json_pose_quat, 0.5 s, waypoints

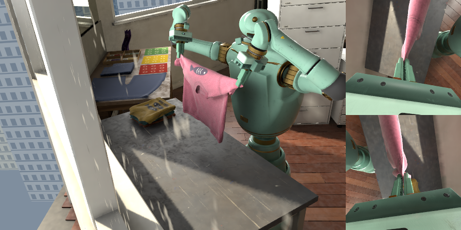R 377 -238 1230, 29 30 -91, 95 1 30, 5. L 381 232 1231, 27 -29 -92, -96 0 -29, 4. Base. Camera 1080 1063 1676, -39 -80 -47, -88 47 -8
{"right": {"position": [0.377, -0.238, 1.230], "rotation": [0.002, 0.673, 0.709, 0.210], "gripper": 0.005}, "left": {"position": [0.381, 0.232, 1.231], "rotation": [0.000, 0.676, -0.708, 0.204], "gripper": 0.004}, "base": [0.000, 0.000, 0.000]}

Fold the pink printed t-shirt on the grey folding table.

{"right": {"position": [0.377, -0.237, 1.232], "rotation": [0.000, 0.673, 0.710, 0.209], "gripper": 0.007}, "left": {"position": [0.381, 0.232, 1.232], "rotation": [0.001, 0.676, -0.708, 0.203], "gripper": 0.001}}
